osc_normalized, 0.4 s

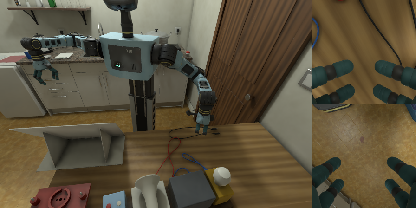R 235 -500 261, 0 -1 -100, 98 -22 0, 64, tips 19 -40 131, 19 40 131, -19 40 131, -19 -39 131. L 232 490 101, 3 9 -100, -100 9 -2, 24, tips 19 20 109, 19 -20 109, -19 -20 109, -19 20 109. Base. Camera 815 388 697, -76 -22 -61, -29 96 2

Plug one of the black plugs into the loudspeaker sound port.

[-0.002, 0.000, 0.000, 0.000, 0.000, 0.000, -0.14, 0.000, 0.000, 0.000, 0.000, 0.000, 0.000, 0.000, 0.000, 0.000, 0.000, 0.000, 0.000, -0.462, 0.308, -0.007, 0.063, 0.009, 0.447, 0.57, 0.000, 0.000, 0.000, 0.000, 0.000, 0.000, 0.000, 0.000, 0.000, 0.000, 0.000, 0.000, 0.000, 0.000, 0.000]
